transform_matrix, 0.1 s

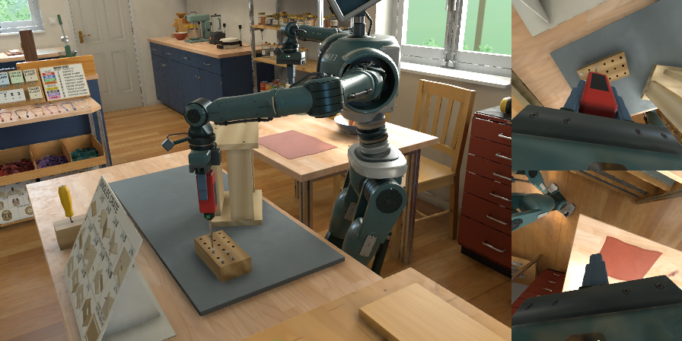R 222 -436 350, 0 0 -100, 88 -47 -1, 0. L 495 428 247, 2 0 -100, -9 -100 0, 42. Base. Camera 328 1536 737, 3 -93 -37, -100 -1 -5
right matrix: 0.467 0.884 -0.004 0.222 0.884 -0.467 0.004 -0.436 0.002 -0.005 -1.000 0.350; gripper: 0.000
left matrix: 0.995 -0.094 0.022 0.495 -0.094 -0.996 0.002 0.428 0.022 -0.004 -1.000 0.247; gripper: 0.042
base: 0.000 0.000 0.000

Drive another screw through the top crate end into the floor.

right matrix: 0.467 0.884 -0.004 0.222 0.884 -0.467 0.005 -0.436 0.002 -0.005 -1.000 0.350
left matrix: 0.995 -0.094 0.022 0.496 -0.094 -0.996 0.002 0.426 0.022 -0.004 -1.000 0.247; gripper: 0.032
